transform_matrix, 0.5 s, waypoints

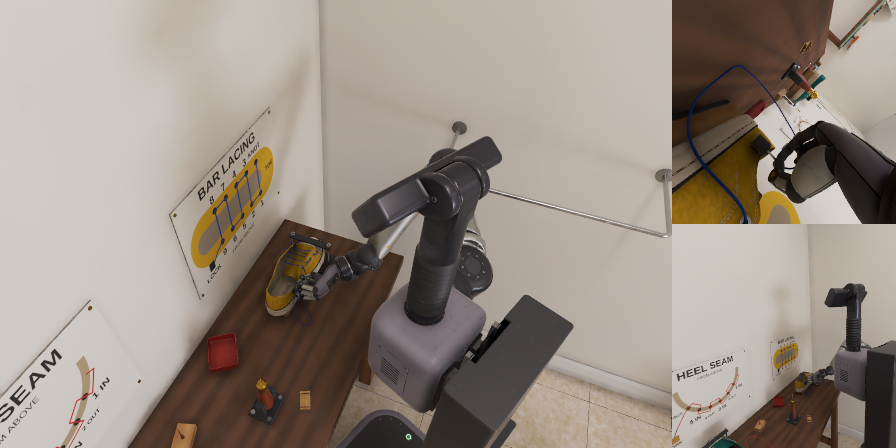R 413 -6 117, 84 51 -18, -53 85 -5, 0, tips 16 33 91, 16 43 92, 5 38 53, -8 37 47. Base. Camera -161 426 1098, 48 -49 -73, -71 -71 0
matrix: -0.124 -0.529 0.839 0.413 -0.133 0.847 0.514 -0.006 -0.983 -0.048 -0.175 0.117; gripper: 0.000; thumb: 0.016 0.033 0.091; index: 0.016 0.043 0.092; middle: 0.005 0.038 0.053; ring: -0.008 0.037 0.047
base: 0.000 0.000 0.000

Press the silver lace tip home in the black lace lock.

matrix: -0.123 -0.529 0.839 0.414 -0.133 0.847 0.515 -0.005 -0.983 -0.048 -0.175 0.113; thumb: 0.020 0.058 0.071; index: 0.022 0.021 0.071
